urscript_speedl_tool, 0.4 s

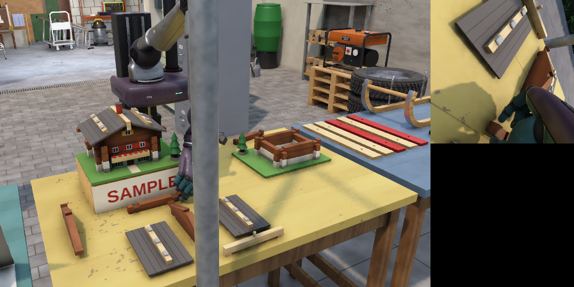R -107 589 1036, -52 85 9, 32 29 -90, 13, tips 15 28 125, 15 67 126, 6 44 74, -10 40 66, -21 39 59. Base. Camera 616, 0 38 92, 100 0 0

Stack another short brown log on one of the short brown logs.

speedl(in_tool([0.004, 0.001, 0.003, 0.00, 0.00, 0.00]), a=5)
rq_move(240)
set_thumb([0.000, 0.002, -0.002])
set_index([0.000, -0.013, 0.000])
set_middle([0.000, 0.000, 0.000])
set_ring([0.000, 0.000, 0.000])
set_little([0.000, 0.000, 0.000])
set_base([0.000, 0.000, 0.000])
